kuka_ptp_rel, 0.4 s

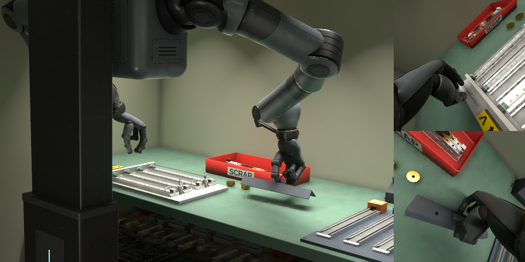R joints 54 47 -86 93 60 -67 72, 497 -165 908, -56 -3 -83, 82 -17 -55, 2, tips 17 32 107, 25 57 109, 6 44 64, -13 42 57. L joints 9 91 -65 111 -12 -15 96, 425 364 947, 0 -1 -100, -98 18 0, 16, tips 17 -30 124, 25 -63 125, 6 -63 124, -13 -40 67. Torso joints 856. Base. Camera -889 -1035 1331, 75 64 -16, 65 -76 2

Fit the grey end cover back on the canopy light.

R: PTP_REL {A1 0.75, A2 1.65, A3 0.92, A4 2.64, A5 0.73, A6 -1.60, A7 0.31}
R: GRIP(0.0)
L: PTP_REL {A1 -0.05, A2 0.01, A3 0.04, A4 0.02, A5 -0.05, A6 -0.01, A7 0.04}
